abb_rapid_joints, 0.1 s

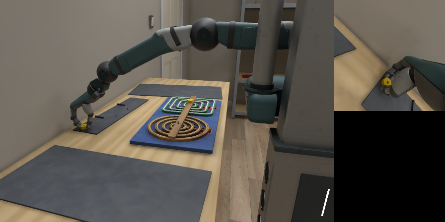R joints -91 79 38 26 0, 25 786 23, 0 0 -100, -3 100 0, 21, tips 15 27 124, 21 62 125, 4 63 125. Torso joints 649. Base. Camera -752 250 400, 91 24 -34, 25 -97 0
MoveAbsJ [-91.4,78.9,38.3,25.8,0.0], vmax, fine, tool0;
g_MoveTo 20.8;
Set_thumb [15.3,27.0,123.8];
Set_index [21.5,62.5,125.2];
Set_middle [3.9,63.3,125.2];
Set_torso [648.7];
Set_base [0.0,0.0,0.0];

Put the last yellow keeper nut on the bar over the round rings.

MoveAbsJ [-91.4,78.9,38.2,25.9,0.0], vmax, fine, tool0;
g_MoveTo 5.2;
Set_thumb [16.0,38.9,120.2];
Set_index [20.5,53.5,122.2];
Set_middle [4.0,60.2,123.6];
